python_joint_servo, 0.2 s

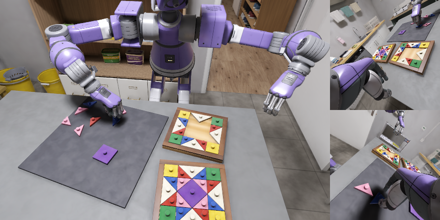R joints 114 70 -88 114 109 -56 -41, 447 -190 47, 1 0 -100, 21 98 0, 13, tips 15 27 125, 15 67 126, 6 44 74, -10 40 66. L joints 31 82 20 102 104 -78 -29, 446 404 150, 0 0 -100, -76 65 0, 25, tips 15 -27 124, 21 -67 125, 4 -67 125, -12 -67 122. Torso joints 365. Base. Camera 1040 86 638, -74 -8 -67, -11 99 1
right.servo_j([1.984, 1.216, -1.536, 1.989, 1.899, -0.985, -0.717])
right.gripper.move(0.013)
right.move_thumb(0.015, 0.027, 0.125)
right.move_index(0.015, 0.067, 0.126)
right.move_middle(0.006, 0.044, 0.074)
right.move_ring(-0.010, 0.040, 0.066)
left.servo_j([0.547, 1.427, 0.343, 1.788, 1.815, -1.370, -0.502])
left.gripper.move(0.025)
left.move_thumb(0.015, -0.027, 0.124)
left.move_index(0.021, -0.067, 0.125)
left.move_middle(0.004, -0.067, 0.125)
left.move_ring(-0.012, -0.067, 0.122)
torso.move(0.365)
base.move(0.000, 0.000, 0.000)

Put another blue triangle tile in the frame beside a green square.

right.servo_j([1.983, 1.214, -1.538, 1.991, 1.893, -0.982, -0.711])
right.gripper.move(0.012)
right.move_index(0.015, 0.066, 0.126)
right.move_middle(0.006, 0.043, 0.075)
right.move_ring(-0.010, 0.040, 0.065)
left.move_middle(0.004, -0.066, 0.125)
